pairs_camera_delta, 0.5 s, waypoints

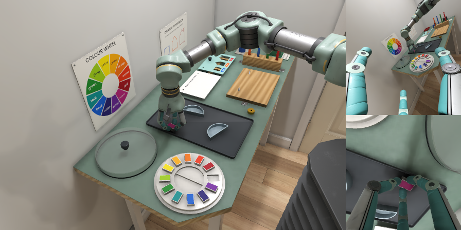R 1 39 922, 6 76 65, -77 -38 51, 18, tips 0 -15 145, 16 8 146, -16 8 146. L 73 225 359, -22 -58 79, 97 -16 16, 142, tips 0 82 147, 71 -41 147, -71 -41 147. Base. Camera 1460, -6 -75 -66

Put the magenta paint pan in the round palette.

R: position x=+3 y=-22 z=-33 rotation rx=+0.3 ry=+5.2 rz=+4.5 grip=-15 thumb thumb_x=+0 thumb_y=+6 thumb_z=-3 index index_x=-12 index_y=-5 index_z=-6 middle middle_x=+12 middle_y=-5 middle_z=-6 | L: rotation rx=+0.0 ry=+0.0 rz=+0.0 | base forward=+0 left=+0 turn_left=+0.0
